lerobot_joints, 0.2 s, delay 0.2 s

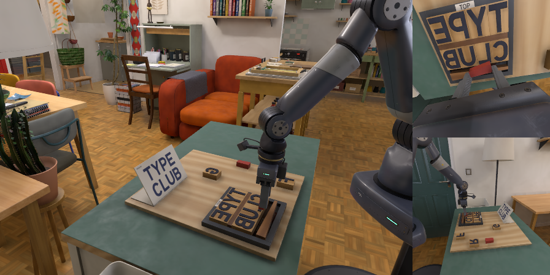R joints 6 40 97 0 43 27, 477 -45 89, 0 -1 -100, -53 -85 0, 49. Torso joints 507. Base. Camera 781 550 540, -20 -90 -39, -98 21 2
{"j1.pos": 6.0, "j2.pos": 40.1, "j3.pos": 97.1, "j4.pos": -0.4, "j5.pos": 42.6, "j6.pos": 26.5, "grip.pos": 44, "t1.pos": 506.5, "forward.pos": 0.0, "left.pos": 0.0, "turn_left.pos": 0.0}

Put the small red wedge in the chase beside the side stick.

{"j1.pos": -0.2, "j2.pos": 39.0, "j3.pos": 102.2, "j4.pos": -0.2, "j5.pos": 38.6, "j6.pos": 39.2, "grip.pos": 35, "t1.pos": 506.5, "forward.pos": 0.0, "left.pos": 0.0, "turn_left.pos": 0.0}
